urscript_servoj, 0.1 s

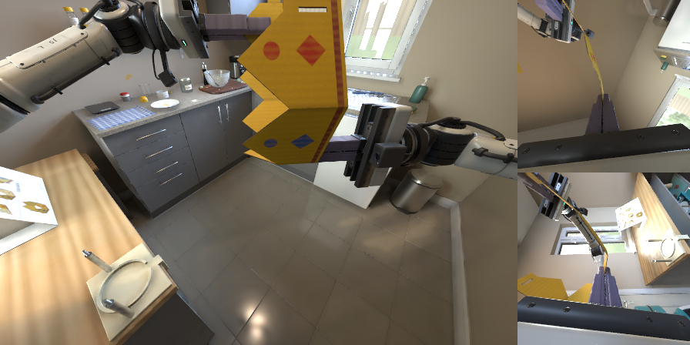R joints 100 59 -101 110 8 49 5, 389 -25 437, -16 99 0, -17 -3 -98, 1. L joints 100 38 -77 71 -17 50 -32, 585 24 587, 16 -99 0, 85 14 -51, 1. Torso joints 386. Base. Camera 155 5 585, 77 5 -64, 7 -100 0
servoj([1.7497, 1.0334, -1.7689, 1.9244, 0.1349, 0.8526, 0.0808]) # right
rq_move(254) # right
servoj([1.7493, 0.6718, -1.3465, 1.2439, -0.2882, 0.8753, -0.5629]) # left
rq_move(254) # left
set_torso([0.386])
set_base([0.000, 0.000, 0.0000])

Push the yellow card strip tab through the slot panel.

servoj([1.7129, 1.0217, -1.7667, 1.9114, 0.1480, 0.8191, 0.0461]) # right
rq_move(255) # right
servoj([1.7637, 0.7082, -1.3101, 1.3486, -0.3129, 0.8429, -0.8132]) # left
rq_move(255) # left
set_torso([0.385])
set_base([0.000, 0.000, 0.0002])
